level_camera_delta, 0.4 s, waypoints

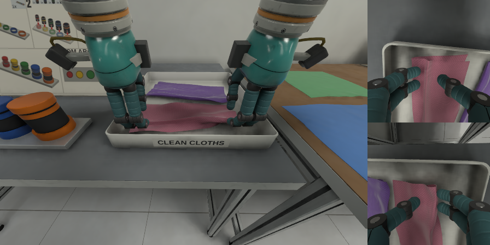R 109 154 219, -3 98 22, 6 22 -97, 25, tips 0 -22 145, 12 20 147, -12 20 146. L -91 152 213, -1 98 22, -5 -22 97, 25, tips 0 22 145, 12 -20 146, -12 -21 146. Base. Head 0 40. Camera 196, 0 64 77, 100 0 0

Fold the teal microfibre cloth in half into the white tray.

R500499499496500499499t500500500i500500500m500500500 L500498499496501500501t500500500i500500501m500500500 B500500500
